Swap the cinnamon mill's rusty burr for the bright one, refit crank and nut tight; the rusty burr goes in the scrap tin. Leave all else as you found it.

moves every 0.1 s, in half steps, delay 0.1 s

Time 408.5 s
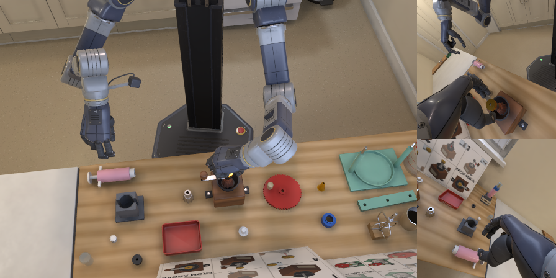C560 R430733384500600500498500400032t515523624i523570625m506570625r490540566l479539560e394736453 L510746371500600500591500459040t515481624i524426625m507425625r490460566l479461560e554727420

L502508502502570502500e534420452
L502502502502536502500e512454475
hold
hold
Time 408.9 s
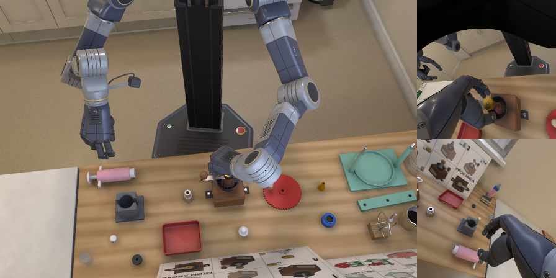C560 R430733384500600500498500400032t515523624i523570625m506570625r490540566l479539560e394736453 L511747371500600500567500426040t515481624i524426625m507425625r490460566l479461560e559716414

hold
hold
hold
hold
L498500502
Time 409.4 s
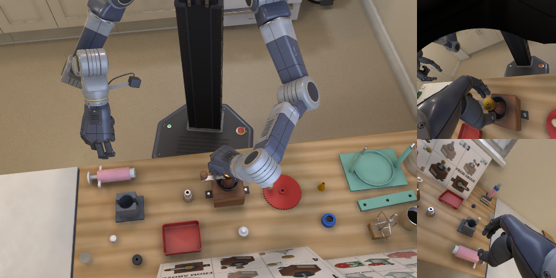C560 R430733384500600500498500400032t515523624i523570625m506570625r490540566l479539560e394736453 L511747372500600500568500426040t515481624i524426625m507425625r490460566l479461560e559716414

hold
L500498502
hold
Lt500497500i500502500m500503500
Lt500489500i500510500m500511500
Lt500488500i500511500m500512500e506492496
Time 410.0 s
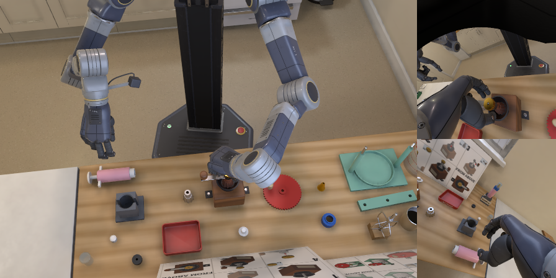C560 R430733384500600500498500400032t515523624i523570625m506570625r490540566l479539560e394736453 L511747371500600500568500426037t515479624i524427625m507427625r490460566l479461560e558716414

Lt500488500i500512500m500512500
Lt500498499i500499500m499499499e508490497
L502500504t501492497i499500499m499501498r500500498l500500498
Lt501485495i499503498m499504497r500500497
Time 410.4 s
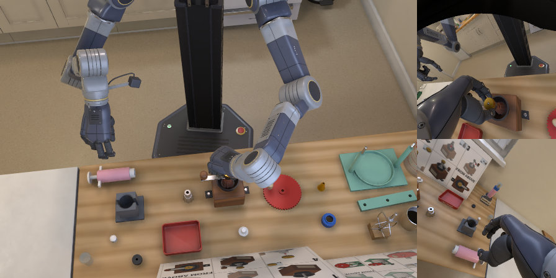C560 R430733384500600500498500400032t515523624i523570625m506570625r490540566l479539560e394736453 L511747371500600500568500426023t515474625i524435626m506435626r490460566l479461559e561715413

Lt502484495i499505498m500506497l501500497
Lt501483495i499507498m500508497r500500497
L500498504498498500500r500500497l501499497
L500498504498464500500t501484496e525512518
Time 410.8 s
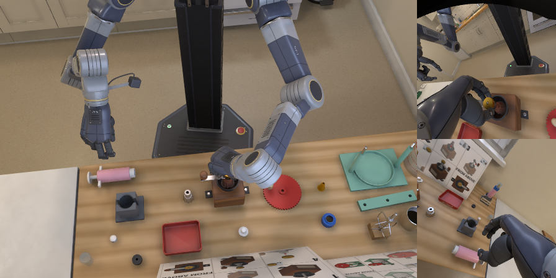C560 R430733384500600500498500400032t515523624i523570625m506570625r490540566l479539560e394736453 L511748371500600500568500427020t515471624i523436625m506436624r490460563l479461556e561715414

L500498504500420500500r500500497l500500498
L500498504500398500500m500507498l500500498
L500498502500392500500r500499497
L500498502500392500500
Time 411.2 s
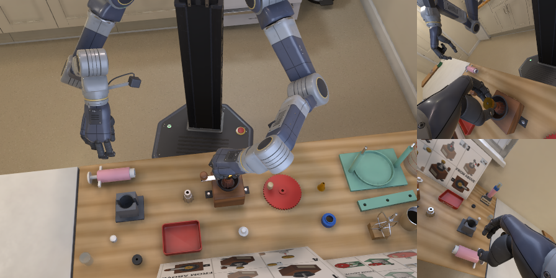C560 R430733384500600500498500400032t515523624i523570625m506570625r490540566l479539560e394736453 L511747371501600500598499478020t513471624i523436625m506436625r490460559l479460553e569727426

L500498502500392500500t504484495m500508497r500499498l500499498e509556569
L500498502500392502500
L500498502498392500500
L498498502500392500500i499507498r500499499l500499499
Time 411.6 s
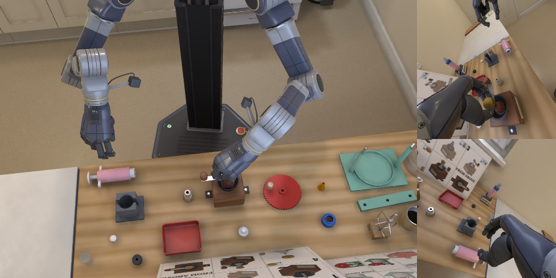C560 R430733384500600500498500400032t515523624i523570625m506570625r490540566l479539560e394736453 L511747371500600500582500558020t514471624i523436625m506436625r490459557l478459551e568738440

L498500502500392500500
L498500502500392500500
L500498502500392500500e458502473
L500498502500392498500
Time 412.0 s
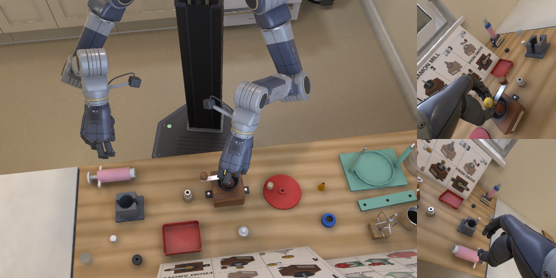C560 R430733384500600500498500400032t515523624i523570625m506570625r490540566l479539560e394736453 L511747372499600500513500599020t514471624i524436625m506436625r490458556l478458551e559742441

L500500502500394498500
L500498502500424498500
L500498502502460498500
L500498502502480498500
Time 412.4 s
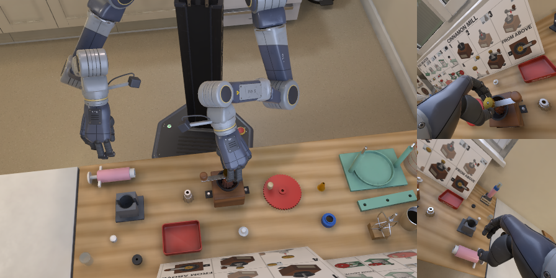C560 R430733384500600500498500400032t515523624i523570625m506570625r490540566l479539560e394736453 L511747371499600499450501587020t514471624i524436625m506436625r490458556l478458551e550740433

L500498502500484498500
L496494498498486500500e468504499
L492490495498486502500e428522522
L498496500500484500500e407530541
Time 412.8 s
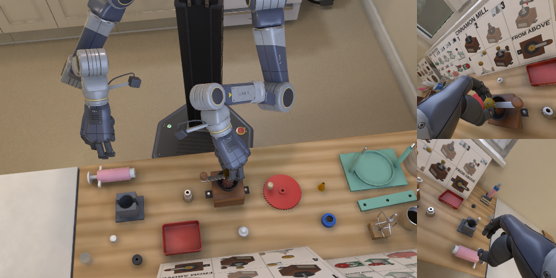C560 R430733384500600500498500400032t515523624i523570625m506570625r490540566l479539560e394736453 L510747371500600499439501580020t514471624i524437625m506436625r490458556l478458551e541742434

L504502504502484498500e429518531
L504502504502484498500e461506511
L502500502500484500500e469502506
L502500502500486500500e463500509
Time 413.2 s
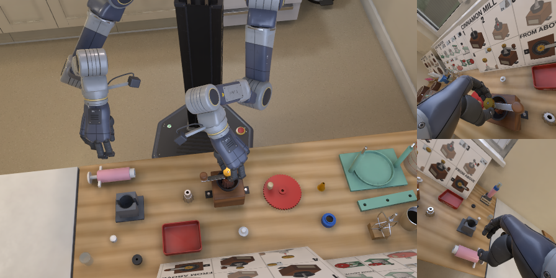C560 R430733384500600500498500400032t515523624i523570625m506570625r490540566l479539560e394736453 L511747371500600500430500571020t515471624i524436625m506435625r490458556l478458551e530745438

L502500502500486500500e461500511
L502500502500484500500e463498509
L502500502500480498500e457496509
L502500502500464500500e429486511
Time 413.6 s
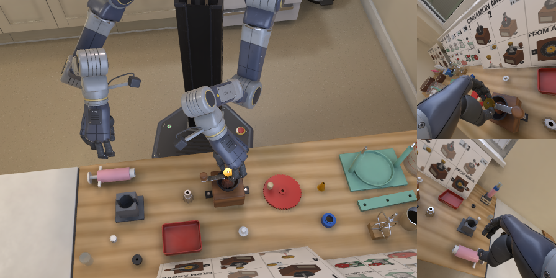C560 R430733384500600500498500400032t515523624i523570625m506570625r490540566l479539560e394736453 L511747371500600500422500562020t515471624i524436625m506436625r490458556l478458551e521744441

L502500502500448500500e407474513
L502500502500442500500e405462509
L504500502500434500500e404448500
L504500502500418500500e394422490
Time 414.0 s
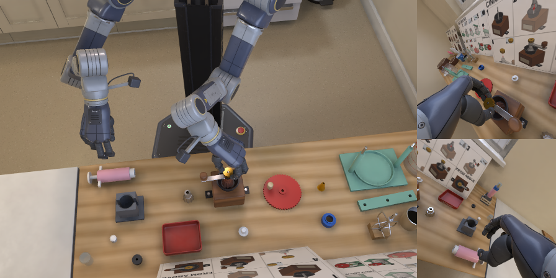C560 R430733384500600500498500400032t515523624i523570625m506570625r490540566l479539560e394736453 L511747371499600499404500527020t515471624i524436625m506436625r490458556l478458551e500736443

L504500502500406500500e398392474
L504500502500400500500e415370459
L502500504500408500500e446372448
L502500504500446500500e479422464
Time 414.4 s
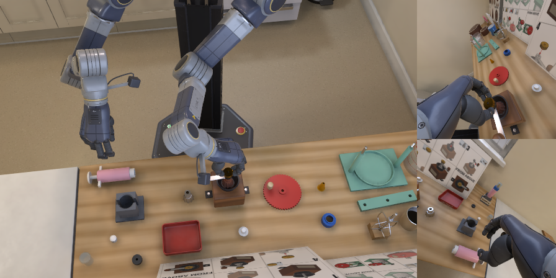C560 R430733384500600500498500400032t515523624i523570625m506570625r490540566l479539560e394736453 L511747371500600499409499457020t515471624i524436625m506436625r490458556l478458551e481710435

hold
L504500504500498500500t502486496i498508498r500499499
hold
Lt501490497i499506498m500506498
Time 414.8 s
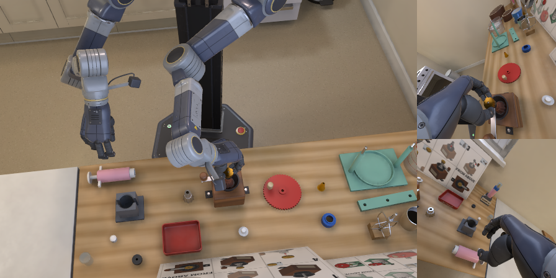C560 R430733384500600500498500400032t515523624i523570625m506570625r490540566l479539560e394736453 L510747371500600499417500445020t516471624i524435625m506436625r490457556l478458551e481707434

Lt499497499i500502499m500502499r500501500e498492498
Lt499501500i500499500m500499500r500501501
Lt499502500i500498500m500497500e496488498
L502500502500510500500t499503500i500497500m500496500e490488505
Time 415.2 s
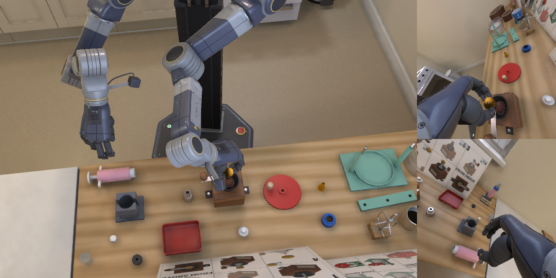C560 R430733384500600500498500400032t515523624i523570625m506570625r490540566l479539560e394736453 L511747371500600500417500445023t516473624i524434625m506435625r490458556l478458551e480705434

L502500502500550500500i500497500e473502542
L502500502500590500500t500502500
L502498504500606498500m500498500r500501504l500500503e475546590
L504496504498608498500t500502500i500499500l500501503
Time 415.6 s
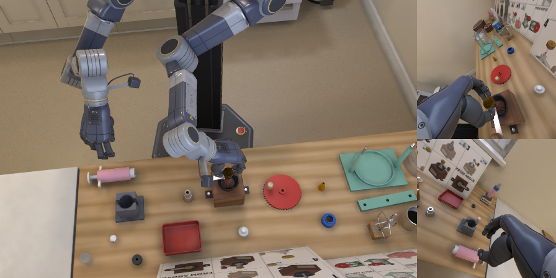C560 R430733384500600500498500400032t515523624i523570625m506570625r490540566l479539560e394736453 L510747371499600500401499488029t516475624i524431625m507431625r490458557l478458551e474710449

L504498502498608500500l501502506e504558579
L504500500500608500500r500501505l501501503
L502498500500606498500
L502498502498602500500r500500504l500500502
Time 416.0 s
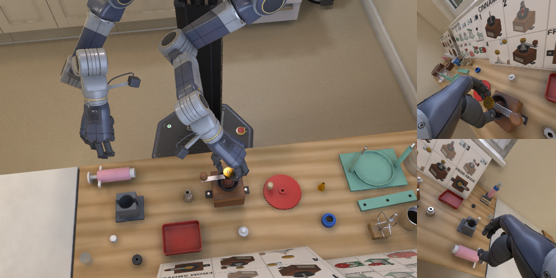C560 R430733384500600500498500400032t515523624i523570625m506570625r490540566l479539560e394736453 L510747372499600501424499565031t516476624i524430625m507430625r490460563l478460556e475721463

L502498502498600500500t499500500r500500502
L504498502498600500500
L504500502500602500500l500500501
L502500500500606500500l500500501e532512430
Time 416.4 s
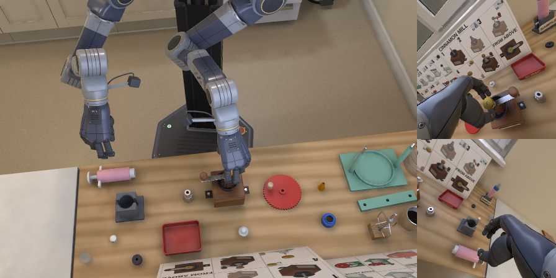C560 R430733384500600500498500400032t515523624i523570625m506570625r490540566l479539560e394736453 L511747372500600500491500600031t515477624i524430625m507430625r490460565l478460558e480727460

L502500500500608500500
L502500502502608502500l501501501e538488405
L502500504502608502500r500500501e540478403
L502498502500608502500
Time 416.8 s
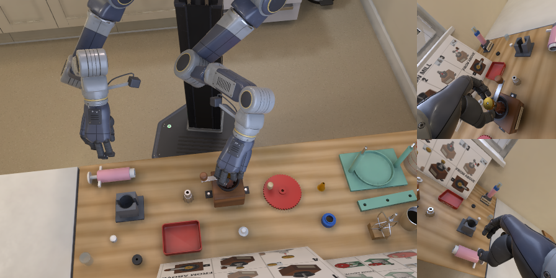C560 R430733384500600500498500400032t515523624i523570625m506570625r490540566l479539560e394736453 L510747371501600500567500575031t515477624i524430625m507430625r490460566l479461559e489725441

L504498502502588500500e532468426
L506500504502564500500e483414438
L502498504502552502500e466388445
L496498506502550500500e481398454
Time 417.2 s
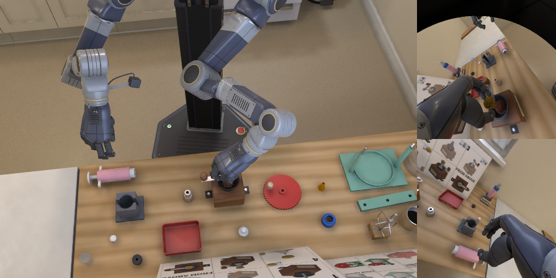C560 R430733384500600500498500400032t515523624i523570625m506570625r490540566l479539560e394736453 L511747371500600499597500523031t515477624i524430625m507430625r490460566l479461559e488710427

L500498504502562498500e497402456
L502498502500586500500e514398451
L502496500500602500500e526404454
L502496500500606500500e531424462
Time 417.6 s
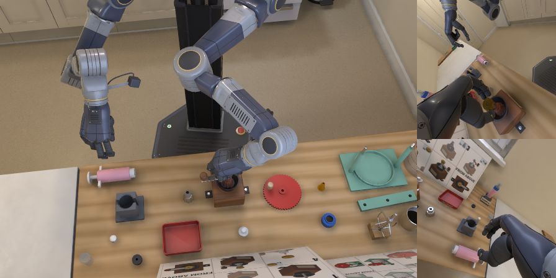C560 R430733384500600500498500400032t515523624i523570625m506570625r490540566l479539560e394736453 L510747372500600500595500468031t515477624i524430625m507430625r490460566l479461559e490689417

L502496500500586500500e524452478
L502496502500544498500
hold
L504500504
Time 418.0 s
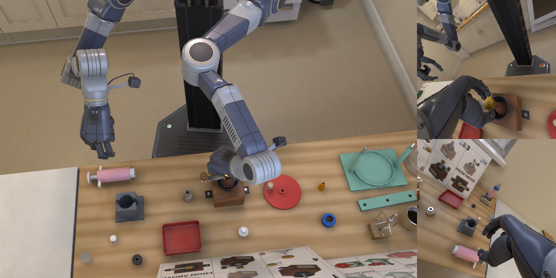C560 R430733384500600500498500400032t515523624i523570625m506570625r490540566l479539560e394736453 L510747371500600500567500426031t515477624i524430625m507430625r490460566l479461559e493683415

hold
Lt500494500i500506500m500507500
Lt500489500i500511500m500512500e504492496
Lt500490500
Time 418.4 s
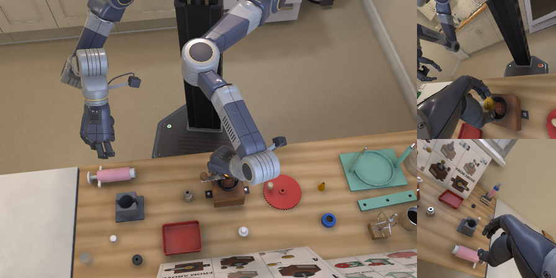C560 R430733384500600500498500400032t515523624i523570625m506570625r490540566l479539560e394736453 L511747371500600500568500426025t515474624i524434625m507434625r490460566l479461559e493682415

Lt501498499i499497500m500498499r500500499e504484496
L502500502498480500500t502492497i499499499m499500497r500500497l500500498e506466494
L502502502500436502500t502485495i499502498m499504497l500500497e508436499
L502500504500404502500t501491498i499503499m500503499r500500497e500436506
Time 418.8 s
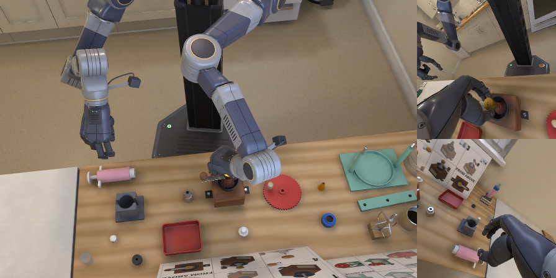C560 R430733384500600500498500400032t515523624i523570625m506570625r490540566l479539560e394736453 L511747371500600499577499436022t515472624i524435625m506435624r490460564l479461558e494674414

L502498506500394500500t501489498i499506499m500505499r500500497l501499497
L500498504500392500500t502488497i499507498m500506498r500500497
L500498504500392500500t503486496m500507498r500500497l501499498
L500500502500392500500t504485496i499507498m500507498r500500497l500500498e458468547
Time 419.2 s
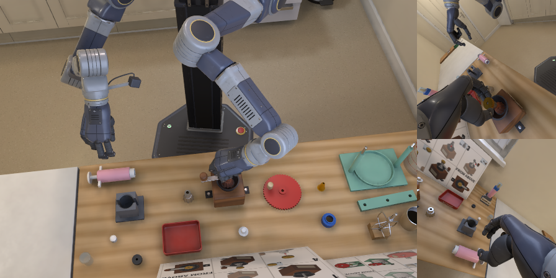C560 R430733384500600500498500400032t515523624i523570625m506570625r490540566l479539560e394736453 L511747371500600500599500512021t513471624i524436625m506436625r491460561l479460555e488666420

L500500502500392500500l500500498
L500500504500392500500r499499498l500500498e434500577
L502500504500392498500e422534594
L502500504498398498500e430540601
